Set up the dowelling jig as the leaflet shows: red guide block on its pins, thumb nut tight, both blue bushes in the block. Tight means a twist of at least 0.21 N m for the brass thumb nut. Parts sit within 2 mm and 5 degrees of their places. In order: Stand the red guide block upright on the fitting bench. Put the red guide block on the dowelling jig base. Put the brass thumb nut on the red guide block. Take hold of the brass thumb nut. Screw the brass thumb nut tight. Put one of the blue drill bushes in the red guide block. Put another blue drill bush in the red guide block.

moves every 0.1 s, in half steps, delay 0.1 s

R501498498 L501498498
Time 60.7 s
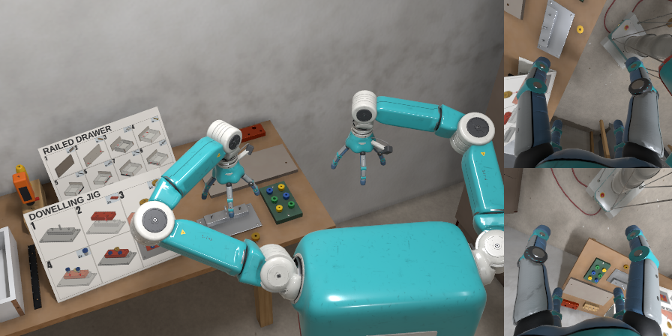C545 R563812562500600500400500494126t500427623i572500623m500572623r428500623e633770545 L471805529500600499600500506126t500573623i573500623m500427623r427500623e430765472

B504500504
B516500515
B530501530
R496502507 L496500507 B542501543
R495500504 L496500502 B551502552
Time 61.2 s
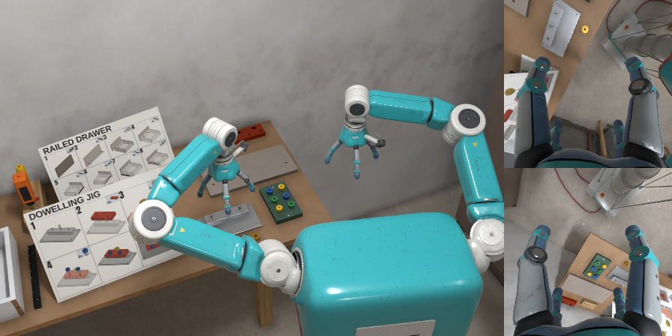C545 R557812571500600500401500488126t500427623i572500623m500572623r428500623e629770554 L467805533500600499599500511126t500573623i573500623m500427623r427500623e428765474

B556504557
B556505553
B552506542
B544507528
R503496497 B531508510
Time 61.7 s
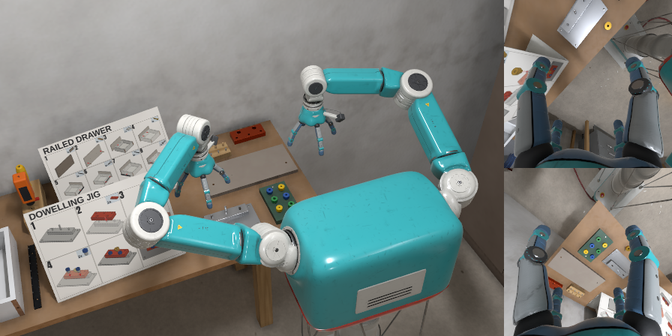C545 R527812597500600500407500464126t500427623i572500623m500572623r428500623e599770600 L449805538501600499594500535126t500573623i573500623m500427623r427500623e426766471

R504496496 L503496497 B516509492
B504510485
B499510499
B499509519
B500509534
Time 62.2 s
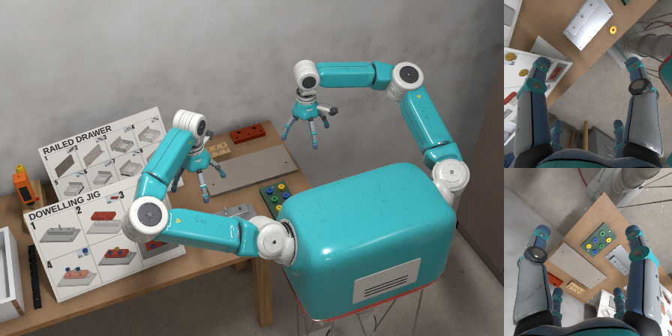C545 R525811600500600500407500463126t500427623i572500623m500572623r428500623e597770604 L447805540501600499593500536126t500573623i573500623m500427623r427500623e425765473

R497498500 L497498497 B499509545
B499511551
R501496494 B500512559
R498498497 L499498498 B500514564
B500516568
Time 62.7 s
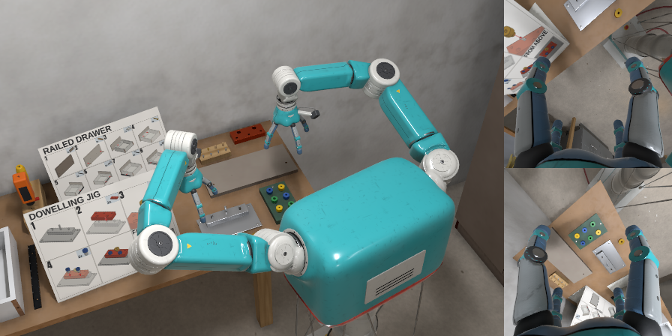C545 R508812592500600500416500446126t500427623i572500623m500572623r428500623e577770610 L443805518501600499584500554126t500573623i573500623m500427623r427500623e435766448

B501518573
L501498497 B502520573
B502522574
B503524577
B504527578
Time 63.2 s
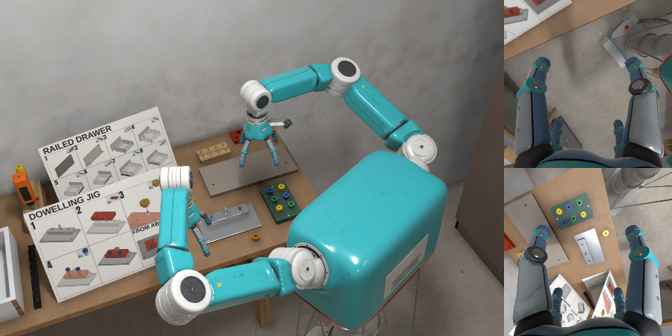C545 R486812574500600500436500424126t500427623i572500623m500572623r428500623e547770612 L446805484501600500565500576126t500573623i573500623m500427623r427500623e459766415

B505529569
R498498500 B505532557
B505534552
B504536547
B504538539
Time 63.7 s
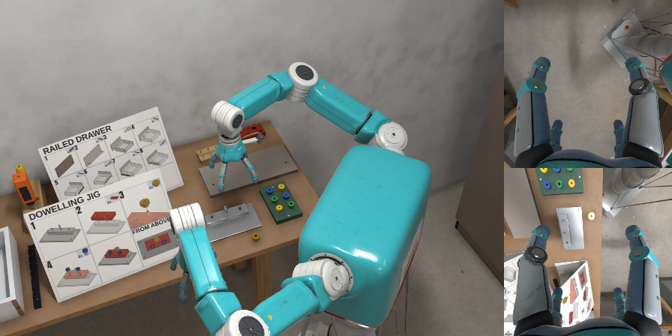C545 R471812556500600500457500410126t500427623i572500623m500572623r428500623e522770608 L455805459501600500544500590126t500573623i573500623m500427623r427500623e482766397

B503540532
B502541522
L500498502 B502542516
B501543513
B500544499
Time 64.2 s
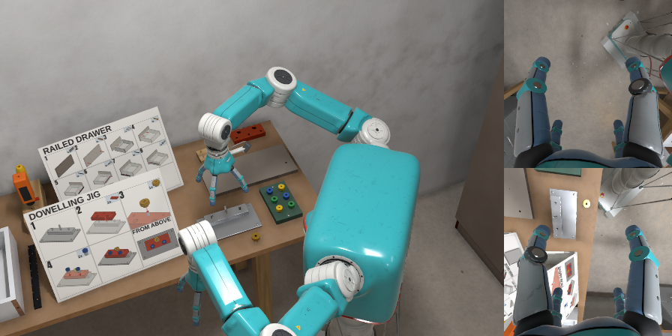C545 R464812545500600500469500405126t500427623i572500623m500572623r428500623e506770603 L461805447501600500531500595126t500573623i573500623m500427623r427500623e498766388

R502498502 L500496502
hold
L504496499
hold
hold
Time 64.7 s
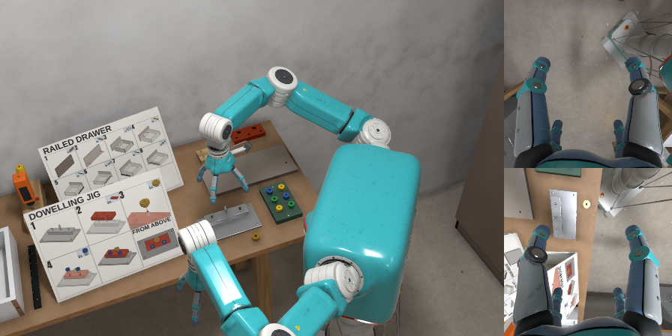C545 R464812546500600500468500405126t500427623i572500623m500572623r428500623e507770604 L460805448501600500532500595126t500573623i573500623m500427623r427500623e497765389

hold
hold
R506508527502510500500t500503500i497500500m500497500r503500500 B500500500
R508522560502520500500t500512500i489500500m500489500r511500500
R511532584502524502500i488500500m500488500r512500500
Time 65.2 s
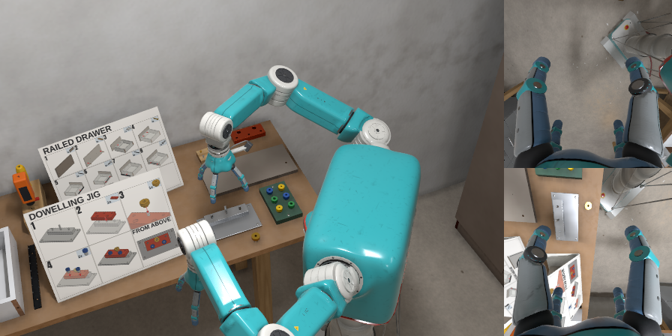C545 R465813550500600501463501407126t500430623i570500624m500570624r430500624e507770606 L459805448501600500533500595126t500573623i573500623m500427623r427500623e497765389

R513534597502526502500t500510499i490500499m500490499r510500499
R515536599502528500500t500507499i497500499m500497499r503500499e540516576
R511538600502530500500t500505500i496500500m500496500r504500500 L502498498
R511538600502530502500t500498501i493500501m500493501r507500501
R513538601502532502500t500508502i476500500m500476500r524500500
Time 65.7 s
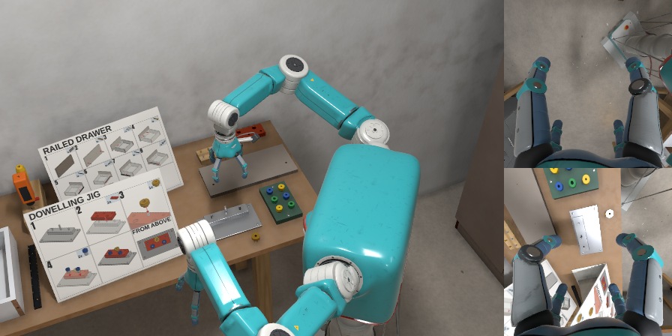C545 R467825580499600502438501421100t500443623i556500623m500556623r444500623e519776630 L460805448501600500533500595126t500573623i573500623m500427623r427500623e497766388

R514538603502534500500t500501500i499500500m500499500r501500500
R514538603502534500500t500509499i491500499m500490499r509500499e551516551
R514538603502534502500t500497499i510500499m500510499r490500499
R512538603502534502500
R514538601502534502500 L502496500
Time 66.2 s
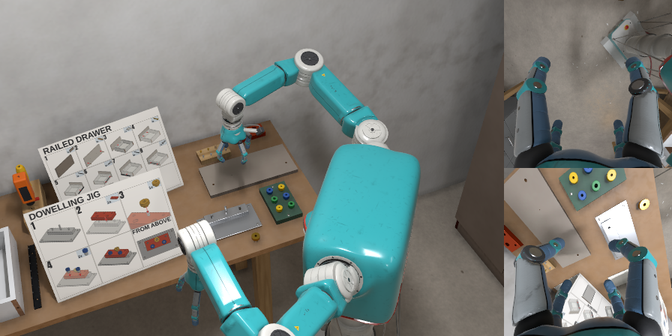C545 R470835605498600504418501443088t500447623i549500623m500549623r451500623e531780642 L460805448501600500532500595126t500573623i573500623m500427623r427500623e497766388

R512538601502534502500
R512538603502536502500
R512538603501536504500e543514524
R512538601501534504500e538510519
R512536601504534503500
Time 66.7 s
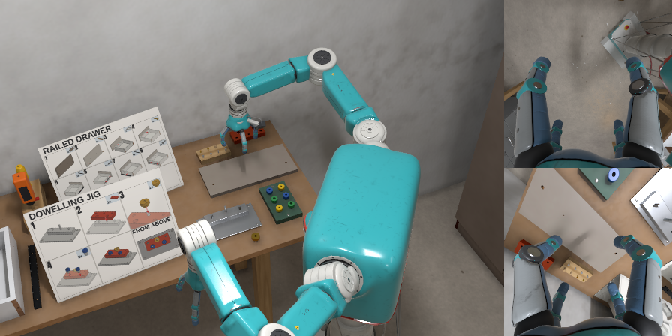C545 R473847633497600505404499473097t500445623i555500623m500555623r445500623e543786650 L460805448501600500532500595126t500573623i573500623m500427623r427500623e497766389

R514538601502534502500
R512538603501534504500
R512538603501532504500
R512538601501532504500
R513540599501532504500
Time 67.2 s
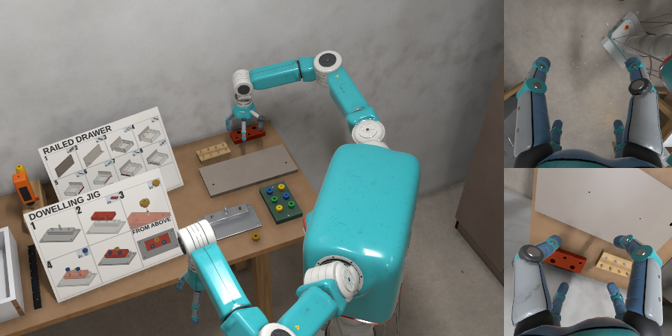C545 R477858662497600507400497504097t500444623i555500623m500555623r445500623e550791654 L460805448501600500532500595126t500573623i573500623m500427623r427500623e497765388

R511544594501530504500
R509554578504528503500e486530498
R508560558504526503500e482526496
R504556529501524504500e488526498
R503546508501522504500
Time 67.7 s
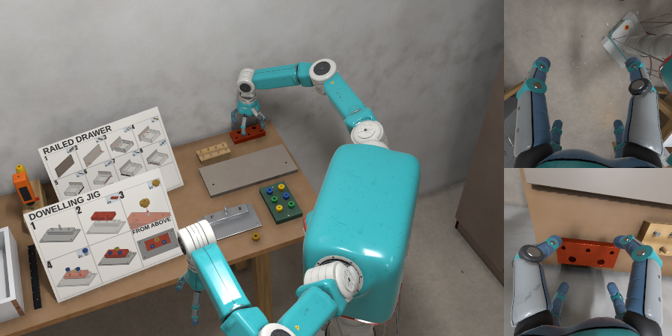C545 R479874683496599509406493533097t500444623i555500623m500555623r445500623e547801654 L460805448501600500532500595126t500573623i573500623m500427623r427500623e497766388

R502524500502514502500 L502498500
R500504498
R500498498
hold
hold
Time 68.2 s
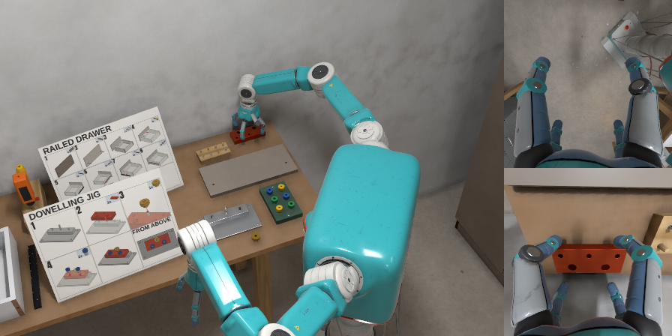C545 R479878683496599510408492539097t500444623i555500623m500555623r445500623e546803654 L460805448501600500532500595126t500573623i573500623m500427623r427500623e497766389

hold
R502494498
hold
hold
R502496500
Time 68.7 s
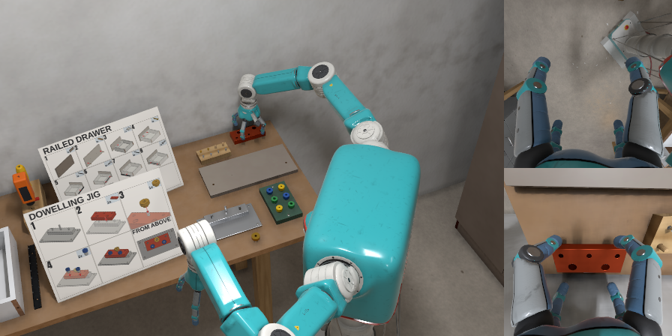C545 R479877683496599510408492539097t500444623i555500623m500555623r445500623e547802654 L460805448501600500532500595126t500573623i573500623m500427623r427500623e497766389

hold
hold
R497506508
R492518517
R492530515
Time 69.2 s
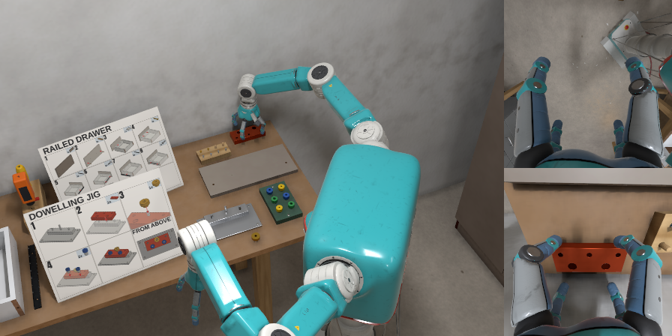C545 R478879684496599510408492539097t500444623i555500623m500555623r445500623e546803654 L460805448501600500532500595126t500573623i573500623m500427623r427500623e497766389

R497534508
R499528504
R501520504
R500510500
hold
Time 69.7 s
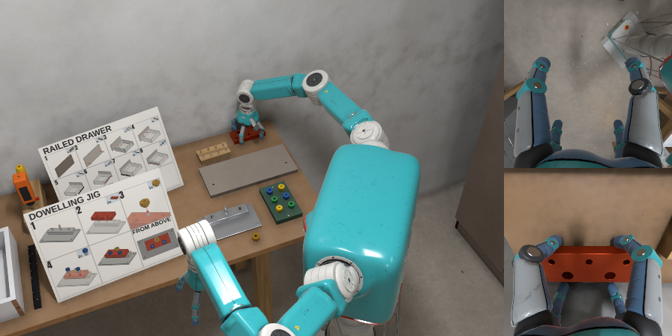C545 R477887686496599510408492539097t500444623i555500623m500555623r445500623e542809652 L460805448501600500532500595126t500573623i573500623m500427623r427500623e497766389

hold
hold
Rt500510500i491500500m500491500r509500500
Rt500513500i487500500m500487500r513500500
Ri488500500m500488500r512500500
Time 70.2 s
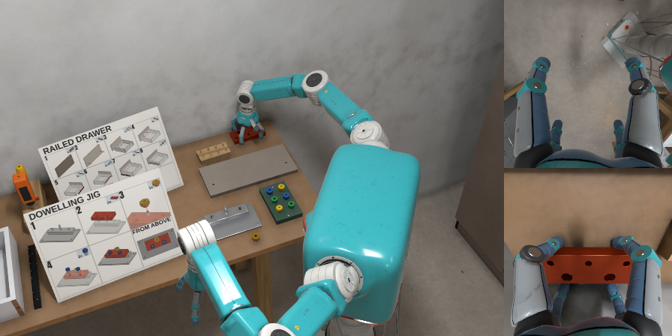C545 R477887686496599510408492539083t500452624i548500623m500549623r451500623e542809652 L460805448501600500532500595126t500573623i573500623m500427623r427500623e497766389

R502498500t500502500i488500500m500501500r499500500
Rt500505499i484500498m500483498r517500498
Rt500519496i467500491m500465491r535500491
Rt500529492i456500482m500453482r548500482
Rr544500483
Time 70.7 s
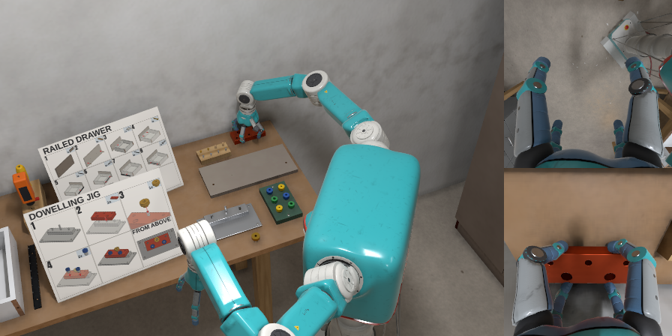C545 R477887686496599510408492539077t500455623i544500623m500545623r456500623e542809652 L460805448501600500532500595126t500573623i573500623m500427623r427500623e497766389

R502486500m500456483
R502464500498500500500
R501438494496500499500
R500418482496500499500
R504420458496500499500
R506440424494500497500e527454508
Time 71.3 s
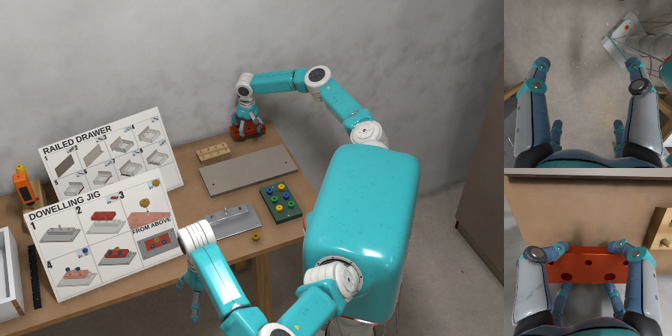C545 R477876684497600508408494539076t500455623i544500623m500545623r456500623e544804653 L460805448501600500532500595126t500573623i573500623m500427623r427500623e497766389

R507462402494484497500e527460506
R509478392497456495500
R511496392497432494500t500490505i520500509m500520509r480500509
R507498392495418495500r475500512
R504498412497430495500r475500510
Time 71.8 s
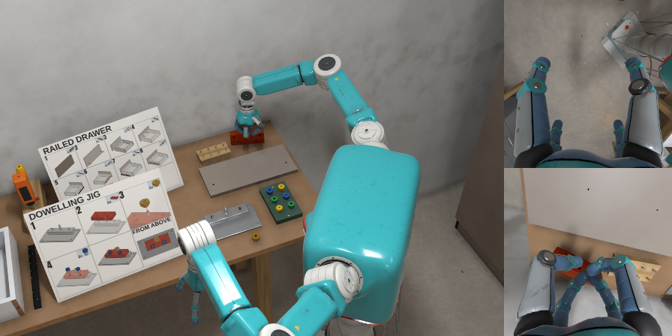C545 R479867659498600504401498510019t500478618i510500612m500510613r490500613e551795655 L460805448501600500532500595126t500573623i573500623m500427623r427500623e497766389

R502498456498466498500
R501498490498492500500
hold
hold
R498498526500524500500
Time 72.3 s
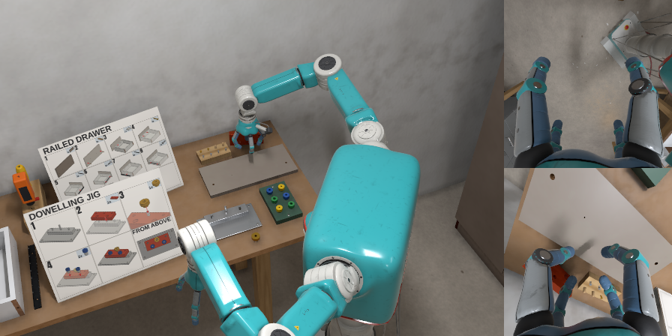C545 R480867648499600502402500478055t500466623i534500623m500534623r466500623e550795655 L460805448501600500532500595126t500573623i573500623m500427623r427500623e497766389

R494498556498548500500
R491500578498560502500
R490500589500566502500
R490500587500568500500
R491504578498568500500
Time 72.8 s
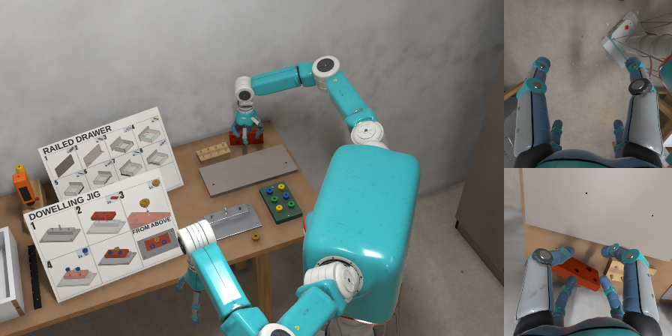C545 R478867663499600501402499521056t500466623i534500623m500534623r465500623e549797654 L460805448501600500532500595126t500573623i573500623m500427623r427500623e497766389

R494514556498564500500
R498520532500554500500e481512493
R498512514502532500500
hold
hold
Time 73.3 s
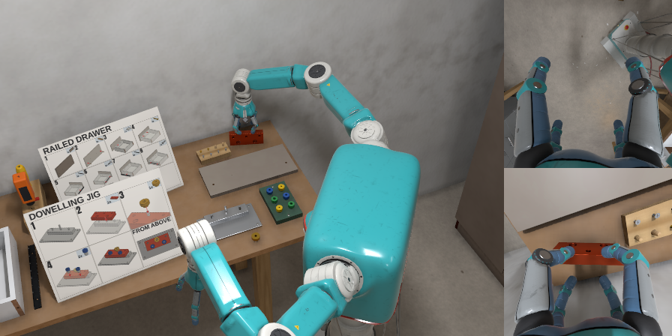C545 R476871676500600500426500567056t500466623i534500623m500534623r465500623e543801652 L460805448501600500532500595126t500573623i573500623m500427623r427500623e497765389

hold
R502510498t500504500i496500500m500496500r504500500
R503522496t500504499i495500499m500494499r505500499
R503528496t500512496i484500495m500483495r516500495
R500524498t500503499i496500499m500496499r503500499
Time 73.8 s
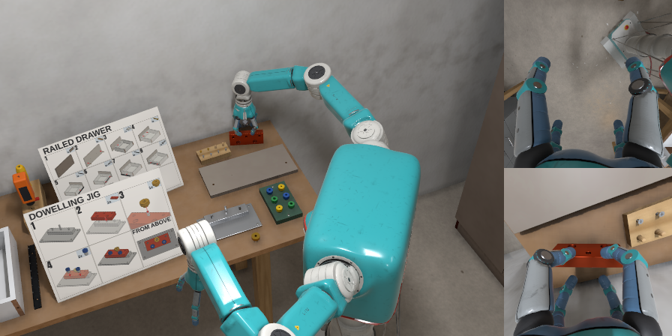C545 R476875676500600500426500567048t500469623i530500622m500530623r469500622e543803652 L460805448501600500532500595126t500573623i573500623m500427623r427500623e497765389

R500518500t500498501i503500502m500503501r497500502
R502512500i507500503m500508503
R502504500
Rm500502500
hold
